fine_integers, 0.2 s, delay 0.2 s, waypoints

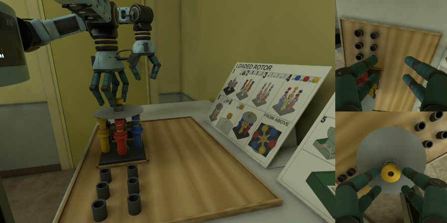R 400 -75 186, 0 0 -100, -53 -85 0, 37, tips 18 -27 131, 19 27 132, -19 26 131, -19 -26 131. L 517 127 228, 0 0 -100, 99 14 0, 44, tips 18 30 131, 19 -30 131, -19 -30 131, -19 30 131. Base. Camera 449 -638 301, 19 94 -28, 98 -21 -3
39952,-7548,18555,30173,-8672,-26,3734,1832,-2678,13138,1857,2676,13155,-1857,2649,13099,-1857,-2633,13086,51721,12746,22775,20608,23648,-20,4448,1843,3033,13080,1857,-3034,13099,-1857,-2996,13118,-1857,2989,13076,0,0,0

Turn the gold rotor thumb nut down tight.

39827,-9365,18544,30503,7398,-23,3724,1832,-2665,13139,1857,2650,13153,-1857,2656,13092,-1857,-2593,13103,51730,12692,22768,20565,23624,-105,4446,1843,3039,13076,1857,-3022,13084,-1857,-3026,13056,-1857,3021,13066,6,-8,-1
